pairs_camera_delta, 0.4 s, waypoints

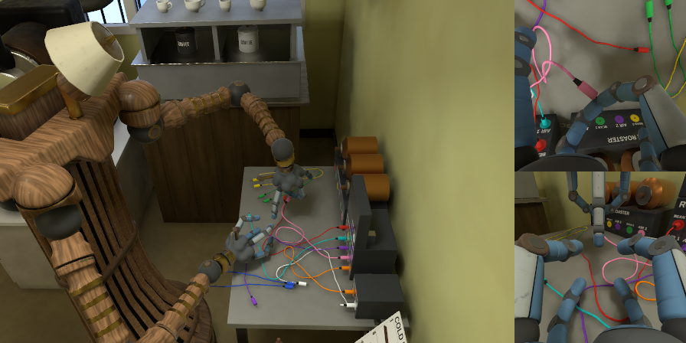R 23 227 1651, 68 -46 57, 53 85 5, 75, tips 0 -48 178, 47 0 179, 0 47 179, -48 0 179. L 146 100 1726, 19 64 74, -74 -41 54, 0, tips 0 8 161, 119 0 175, 0 -8 161, -119 0 175. Base. Camera 1328, -5 -77 -64

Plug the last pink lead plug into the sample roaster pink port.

R: position x=+0 y=-1 z=+1 rotation rx=-0.1 ry=+0.0 rz=+0.0 index index_x=+0 index_y=+0 index_z=+0 middle middle_x=+0 middle_y=+0 middle_z=+0 ring ring_x=+0 ring_y=+0 ring_z=+0 | L: position x=-1 y=+5 z=+3 rotation rx=-0.3 ry=-0.2 rz=+0.2 thumb thumb_x=+0 thumb_y=-10 thumb_z=-9 index index_x=-6 index_y=+0 index_z=+3 middle middle_x=+0 middle_y=+17 middle_z=-16 ring ring_x=+8 ring_y=+0 ring_z=+4 | base forward=+0 left=+0 turn_left=+0.0
